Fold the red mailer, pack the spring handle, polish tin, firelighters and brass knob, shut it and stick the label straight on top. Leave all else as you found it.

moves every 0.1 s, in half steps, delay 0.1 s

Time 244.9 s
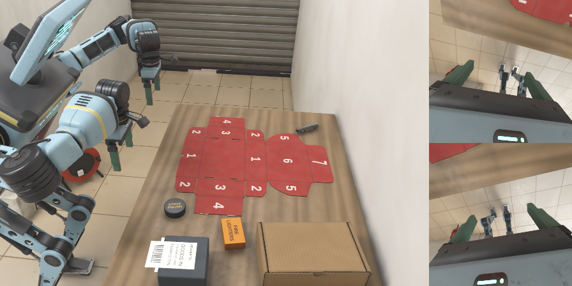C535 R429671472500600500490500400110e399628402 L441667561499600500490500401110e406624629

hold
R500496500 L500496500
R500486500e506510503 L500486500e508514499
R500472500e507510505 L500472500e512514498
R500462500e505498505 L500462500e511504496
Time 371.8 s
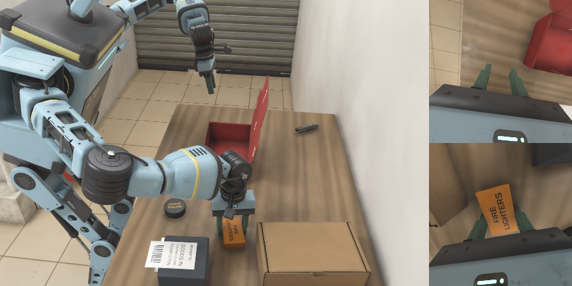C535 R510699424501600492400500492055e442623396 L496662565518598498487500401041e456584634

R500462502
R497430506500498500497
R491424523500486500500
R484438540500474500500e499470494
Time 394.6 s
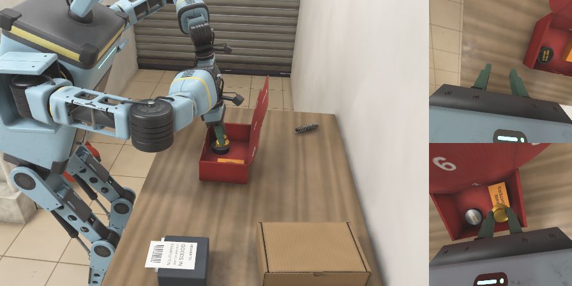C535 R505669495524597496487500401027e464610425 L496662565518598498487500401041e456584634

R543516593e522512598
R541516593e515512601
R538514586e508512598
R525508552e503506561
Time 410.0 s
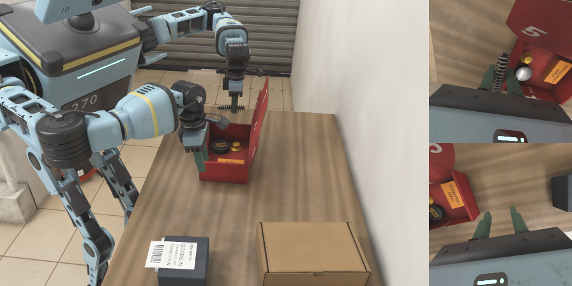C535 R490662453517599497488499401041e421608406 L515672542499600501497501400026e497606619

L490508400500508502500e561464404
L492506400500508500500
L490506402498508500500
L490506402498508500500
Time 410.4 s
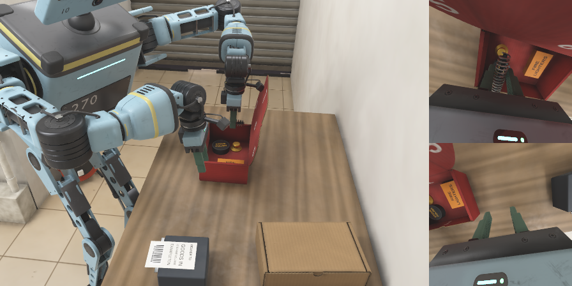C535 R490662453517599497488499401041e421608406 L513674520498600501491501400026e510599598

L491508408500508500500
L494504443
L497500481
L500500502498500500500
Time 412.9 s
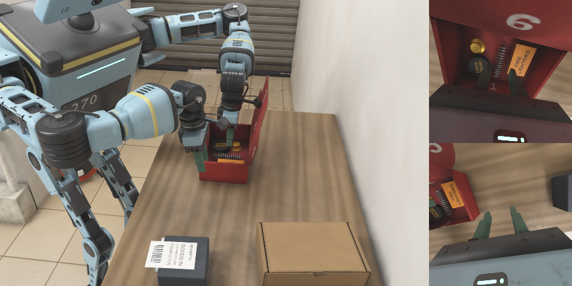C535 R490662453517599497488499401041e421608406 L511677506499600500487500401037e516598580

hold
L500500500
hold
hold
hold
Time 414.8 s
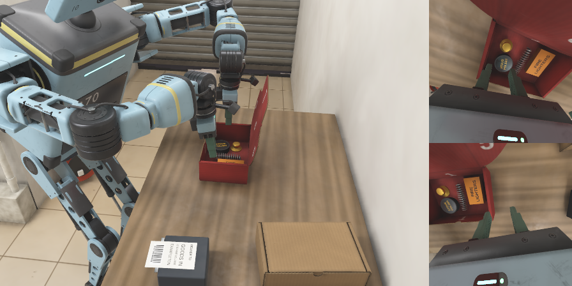C535 R497662473517599500505499400041e437608415 L509671529498600500505500400037e501596603

B492498571
B493498567
B494498562
B494498552
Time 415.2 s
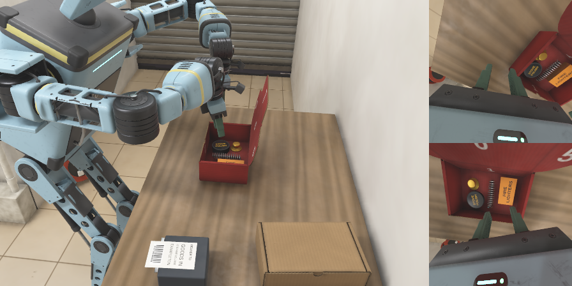C535 R502662500517599504526499403041e456608430 L501671557499600499526500403037e477596628

B495499541
B497499527
B499500513
hold
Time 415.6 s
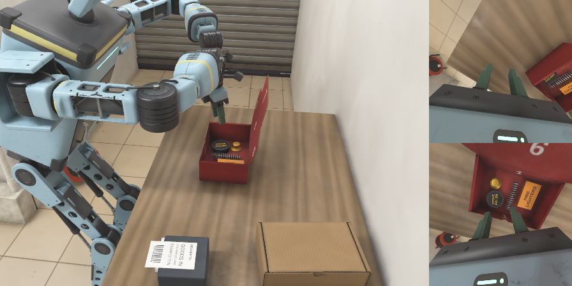C535 R501662516516599506538499408041e465608440 L493671572499600499538500408037e460596639

hold
hold
hold
R506484460500488500509 L511492492498514500513
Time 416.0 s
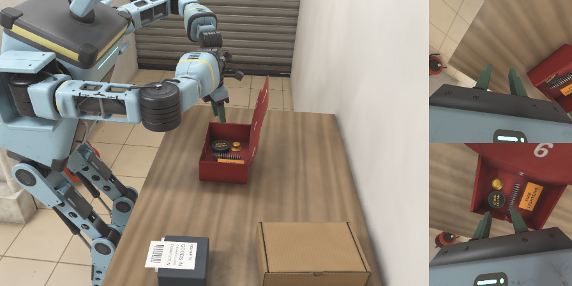C535 R502662516516599506539499408041e466608441 L493671572499600499539500408037e460596640

R513468423502476502500 L522484485498530498500
R516462405502472502500 L527480480498534498500
R514464407502472502500 L525482479496534497500
R513462411502472502500e469484433 L525484483496534497500
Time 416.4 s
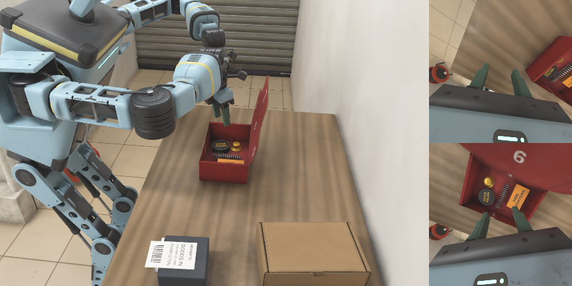C535 R504657503514599509552500415050e462606429 L497668570499600498522498402050e462595637

R513462411500472502500e467484437 L526482486496534497500
R513462409500472502500e468486445 L527480484496534497500
R515462409502472502500e469488451 L525480481496534497500
R515462409502470502500e470490457 L525482481497534495500
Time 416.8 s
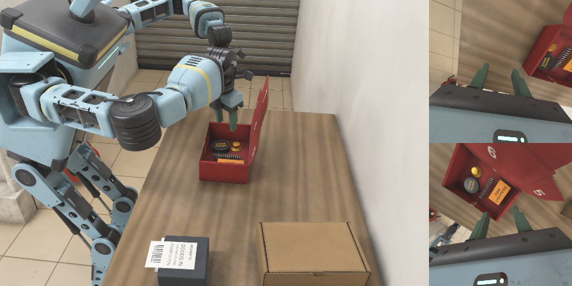C535 R507649483510599512569502428050e455603415 L503664566500600495496495400050e464595635

R517466414502470502500e475492466 L525484481498534498500
R524470433502468502500 L525482481498534498500
R531478452500466502500 L525484483496534497500
R538486477500466500500 L526482486496534497500e508492485
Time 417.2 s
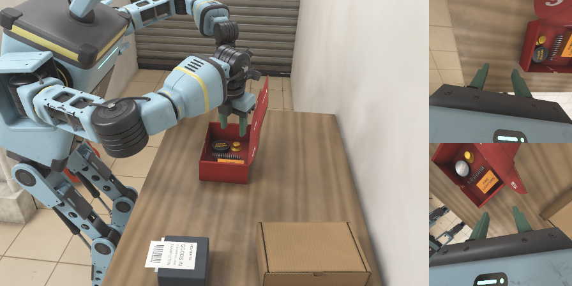C535 R511641464505599516584505446050e450602408 L508660562500600493470493405050e467594630

R541494496500466500500 L527482484496534497500
R546498507502466502500 L525482481496534497500
R546502515502466502500 L525484481496534497500
R542514518500470500500 L527482484499534496500
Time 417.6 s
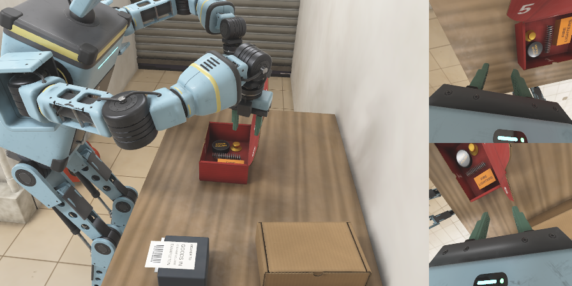C535 R520639462499598518595506469050e455601415 L514656558499599490446491417050e469593626

R532522517500476500500 L525480483498534498500
R517516509500486500500 L523482483496534497500
R506506503 L523482481496534497500
L525482483496534497500e512494473
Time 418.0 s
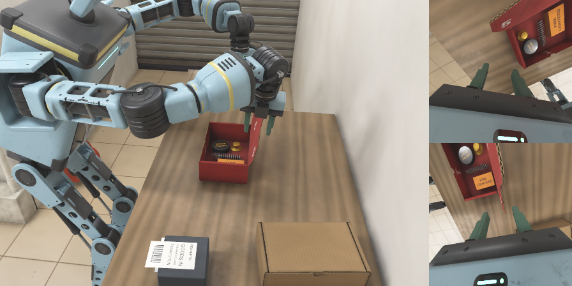C535 R527642465495598518599507487050e460602425 L520652554498599487426490434050e472594622

L525482481496534497500
L525482483497534495500
L525484483499534496500
L525482483498534498500
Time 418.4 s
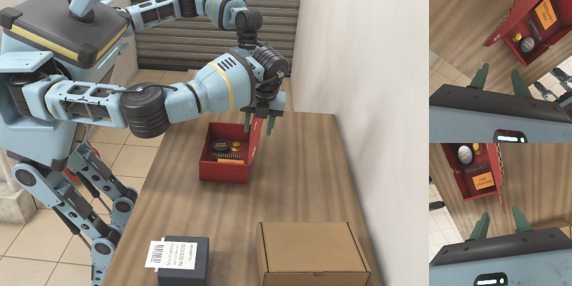C535 R527642465495598518599507487050e460602425 L525648550496599485411490456050e475593616

L525480481496534497500
L525482481496534497500
L525482483496534497500
L525484483496534497500
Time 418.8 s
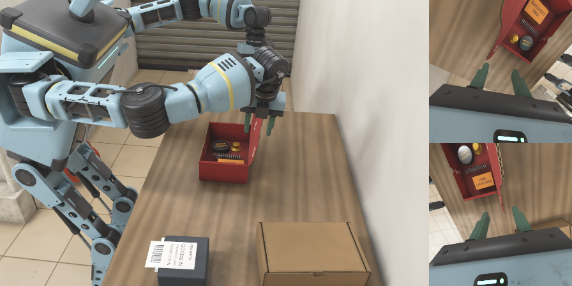C535 R527642465496598518599507487050e460602425 L531644546494599484402491481050e478594608

L523484483499534496500
L520496485499530496500e507496465
L518506485498524498500
L509506491498514500500
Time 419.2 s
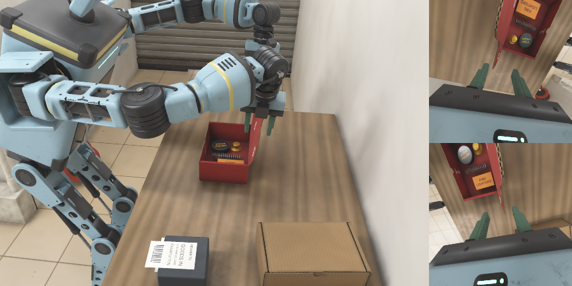C535 R527642465496598518599507487050e460602425 L536642543492598484400493506050e480593600

L503504496
hold
hold
R493532505 L490530503
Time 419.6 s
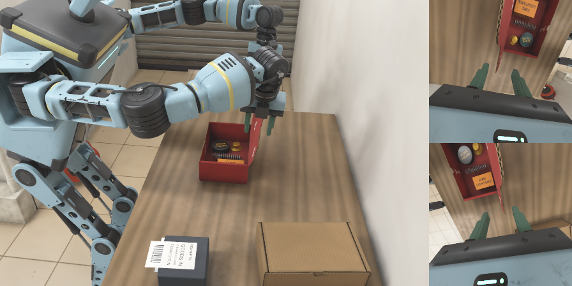C535 R527642465496598518599507487050e460602425 L537643541491598483401493513050e480594597

R488562510 L483556506
R489560508 L487554506500502500500
R493536503 L493530503
R496518499 L494514499
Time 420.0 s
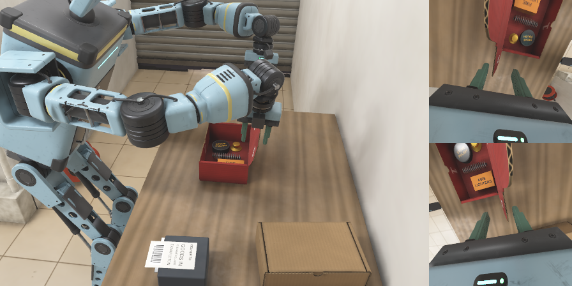C535 R526652467495598518599507487050e459607423 L535651542491598483401493513050e480598601

L498504500
R498502500
R500502500500500502460e498492500 L502500500500500500460
R500500500500500502460 L500500500500500500460
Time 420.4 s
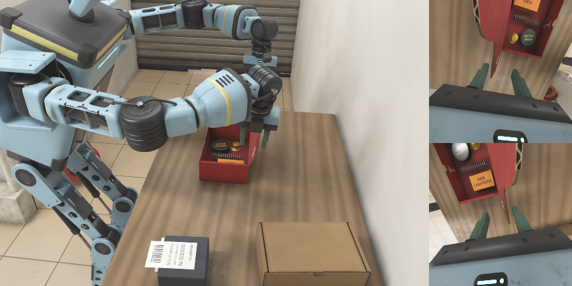C535 R525654467496598518599507487050e459609422 L534653542491598483401493514050e480599602

R500498500500500500460 L500500500500500500460
R500498500500500500471 L500500500500500500466
hold
hold
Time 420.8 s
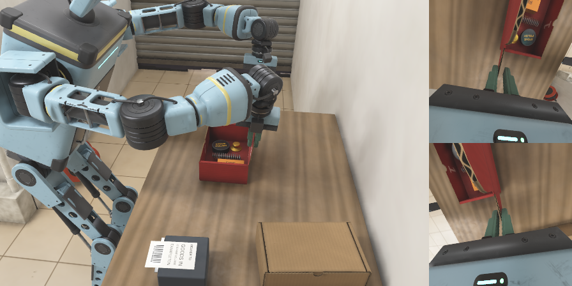C535 R525654467495598518599508487003e459607422 L534653542491598483401493514006e480600602

R500500500500504498500 L498500500500496500500
R493500503498516498500 L492500499500484498500e496488514
R487500504499530496500 L486498498501472496500
R483500506499536496500 L482498497501464496500
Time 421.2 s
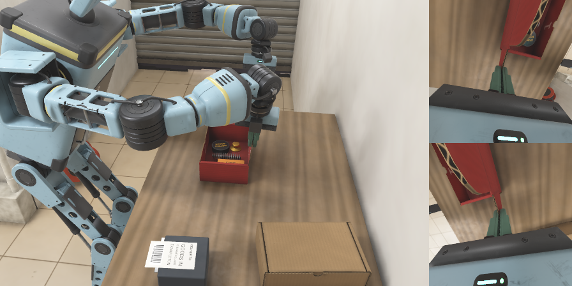C535 R524654467496598518598507482002e459607421 L533653542492598483401493508002e480598603

R485500508498536498500 L482500497501464496500
R487500508498536498500 L484500496500464498500
R487500508498538498500 L485500494500464498500
R486500510500538500500 L485500492500462498500
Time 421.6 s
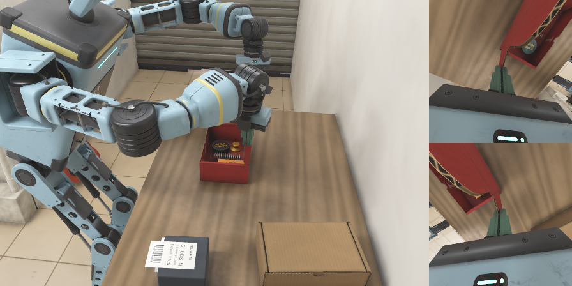C535 R521654468504599516590504456002e456608416 L529653542499599484402496481002e478597609

R488500510500536500500 L485500492500462498500
R488500512500536498500 L487500490500464498500e495484505
R490500513500536498500e495492493 L487500490500464498500
R490500515500536498500 L485500490498464498500
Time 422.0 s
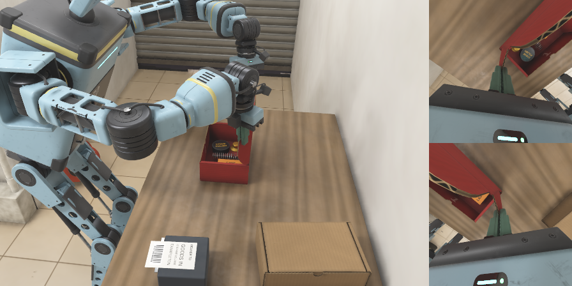C535 R518654470509599513574502432002e454608413 L526653541506599485411498454002e477594612

R490502515501536496500 L485502490498464498500
R487502516501536496500 L486502488499464496500
R487502516501536496500 L486502488499464496500
R489502517501534494500 L486502486497464495500
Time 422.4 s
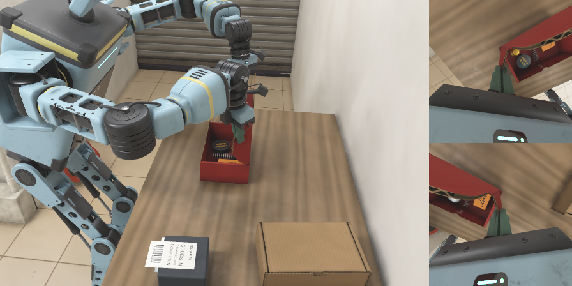C535 R515654472515598509552500414002e453606412 L523653540512598488427500431002e476592612

R489502517501534494500 L488502486497464493500
R489504519501534492500 L488504486497464493500e499484494
R489504519501534492500e503494505 L488504486495464493500
R489504519503534492500e503494505 L488504486495466493500
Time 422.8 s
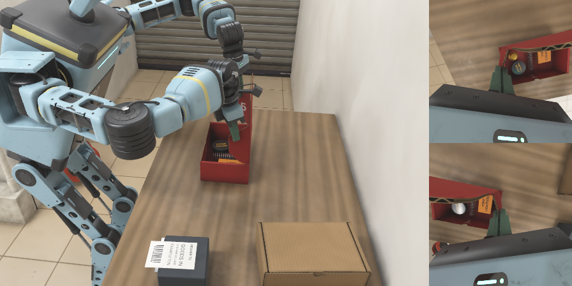C535 R513655475522598504526498404002e453606412 L520654537520598491449502414002e475589612

R491504519503534490500e505498509 L488504486495466493500
R491506519503534490500 L486506486493466491500
R489506519504532488500 L486506488494466489500
R487510518502532484500 L486508488492468487500
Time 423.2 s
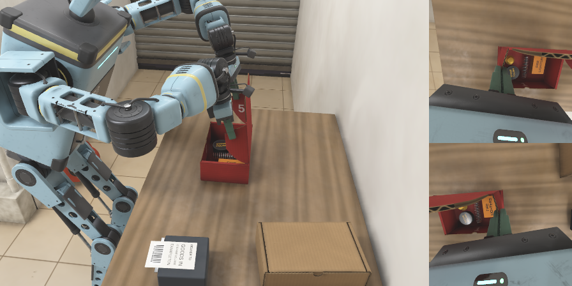C535 R511655478529596499499499400002e454606414 L517655535528596494474501403002e475587610

R487510516503530482500 L484510487490470484500
R486514516503526478500 L481514489491474480500
R482520514502520474500 L479518493491480476500
R478524511498512469500 L476524497492488471500
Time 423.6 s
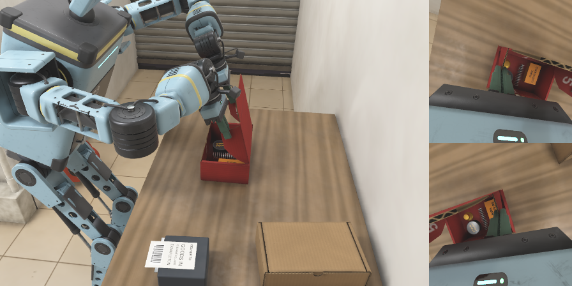C535 R508658482541591493476503403002e455608414 L513657533542591496497497400002e476587608

R477528507497504467500e498518498 L476526498493494467500
R477530505495500467500e500520500 L476528500495500467500
R477532505493498467500e501528504 L477530503497502467500e510524485
R479534503491494466500e501532506 L481530503499504465500e511528479
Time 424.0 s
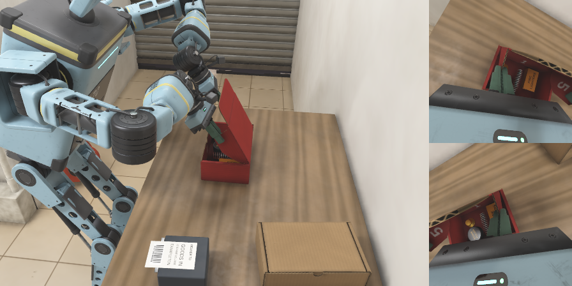C535 R503663483563577488472509404002e454612414 L508662533564577495502492400002e477590607

R480534501489492468500e503532508 L483530504503508466500e512536475
R482536499486492470500e503534510 L485530504505510466500e512540473
R486534498486490472500e502532512 L487528504507510469500e510536471
R490522499490492484500 L494516501505508481500
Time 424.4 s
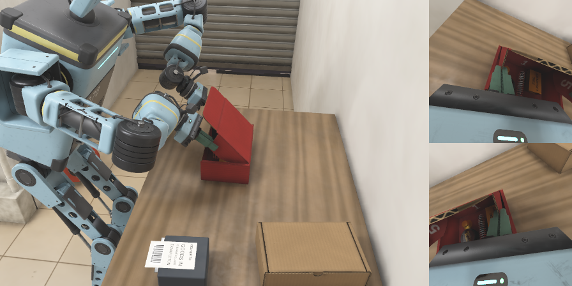C535 R499669483581557487479508403002e455619415 L504669534582557491495492400002e480598602

L498504500
R500504502498500502500 L500498498
hold
hold
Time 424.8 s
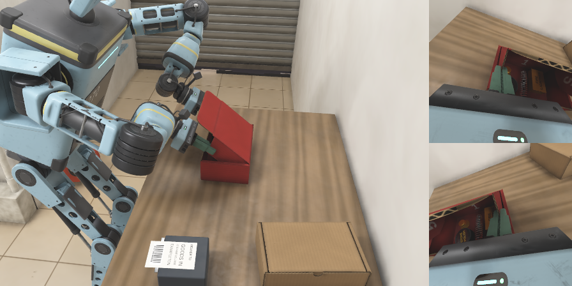C535 R498671483586550487482506402002e455621416 L503671535586550490491494401002e481601600

R500504502498498502522
hold
hold
hold
